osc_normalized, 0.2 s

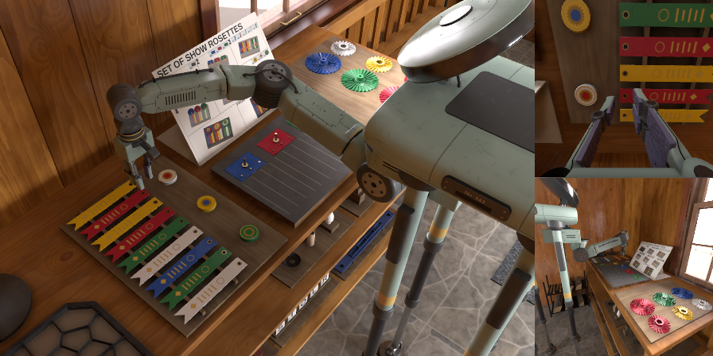R 750 332 96, -1 0 -100, -1 100 0, 28. Base. Camera -149 872 1132, 45 -52 -72, -76 -65 0

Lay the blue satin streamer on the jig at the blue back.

[0.000, 0.000, 0.000, 0.000, 0.000, 0.000, 0.53, 0.053, 0.105, 0.003]
